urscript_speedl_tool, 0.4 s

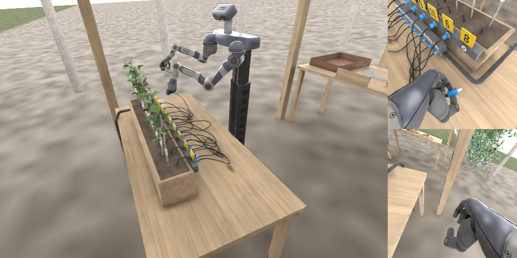R -317 633 2095, 1 96 -29, -100 0 -4, 16, tips 17 25 106, 17 69 107, 7 44 74, -10 40 66, -21 39 60. L -260 696 1646, -43 83 37, -3 -42 91, 3, tips 18 -33 106, 18 -58 108, 6 -45 63, -10 -43 56, -22 -42 51. Base. Camera 854, -3 55 84, 100 5 0

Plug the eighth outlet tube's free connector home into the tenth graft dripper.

speedl(in_tool([0.000, 0.000, 0.000, 0.00, 0.00, 0.00]), a=5) # right
rq_move(213) # right
set_thumb([0.000, 0.000, 0.000]) # right
set_index([0.000, 0.000, 0.000]) # right
set_middle([0.000, 0.000, 0.000]) # right
set_ring([0.000, 0.000, 0.000]) # right
set_little([0.000, 0.000, 0.000]) # right
speedl(in_tool([0.053, -0.154, -0.047, 0.02, 0.14, -0.59]), a=5) # left
rq_move(255) # left
set_thumb([0.000, 0.000, 0.000]) # left
set_index([0.000, 0.000, 0.000]) # left
set_middle([0.000, 0.000, 0.000]) # left
set_ring([0.000, 0.000, 0.000]) # left
set_little([0.000, 0.000, 0.000]) # left
set_base([0.000, 0.000, 0.000])
